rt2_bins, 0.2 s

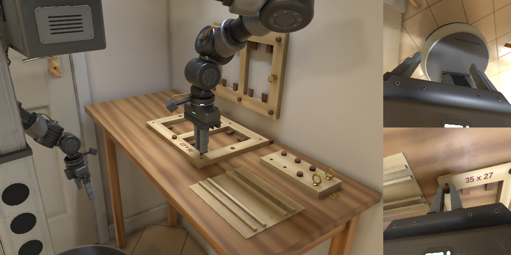R 331 -287 856, 0 0 -100, 12 99 0, 14. L 139 172 540, 11 -15 -98, 0 -99 15, 110. Base. Camera -198 -891 1270, 58 71 -41, 77 -63 0

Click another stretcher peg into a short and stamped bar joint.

0 128 128 124 128 128 128 254 128 128 128 128 128 128 0 128 128 128
